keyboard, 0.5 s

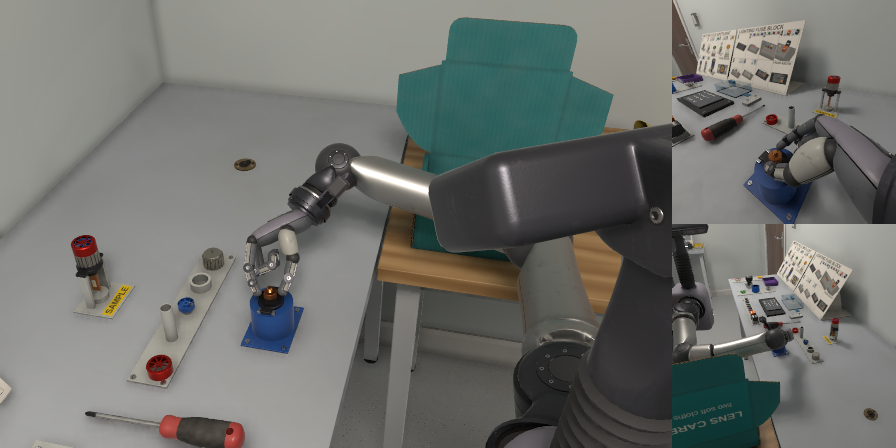R -86 586 638, 1 64 -76, -100 1 -1, 12, tips 12 22 104, 13 56 106, 5 38 53, -8 36 48. Base. Camera 658, 0 60 80, 100 -1 0

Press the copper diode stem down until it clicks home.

> r4 x7 thumb 0 5 0 index 0 -5 0 middle 0 0 8 ring 0 -1 6
